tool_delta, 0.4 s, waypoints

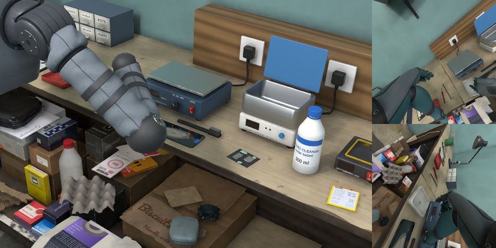R -106 657 1247, 50 77 40, -63 1 77, 72, tips 15 -12 123, 16 105 124, 6 44 74, -10 40 66, -22 39 60. L -247 379 1313, 0 100 0, -59 0 -81, 96, tips 15 12 123, 21 -106 124, 4 -106 125, -13 -107 122, -28 -104 102. Camera 746, 1 51 86, 100 -3 0

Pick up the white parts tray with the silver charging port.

R543553502493483495499t500500500i500500500m500500501r500499500l501500500 L500500500500500500500
